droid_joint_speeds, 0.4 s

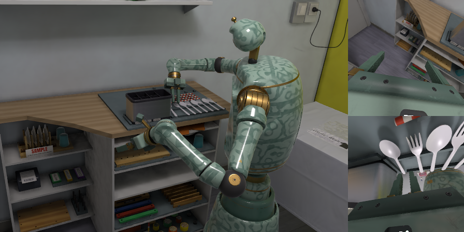R joints 67 65 -59 102 -93 99 -120, 435 -249 72, -20 63 -75, -88 -46 -15, 19. L joints 17 52 -1 122 -138 69 160, 535 298 93, 71 -41 -57, -49 -87 1, 110. Torso joints 274. Base. Camera 228 1472 782, 11 -90 -42, -99 -15 7

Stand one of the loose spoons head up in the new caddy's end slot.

[0.08, -0.15, -0.08, -0.13, -0.10, 0.11, 0.00, 0.83, 0.00, 0.00, 0.00, -0.01, 0.00, 0.00, 0.00, 0.00, 0.000, 0.000, 0.000, 0.000]
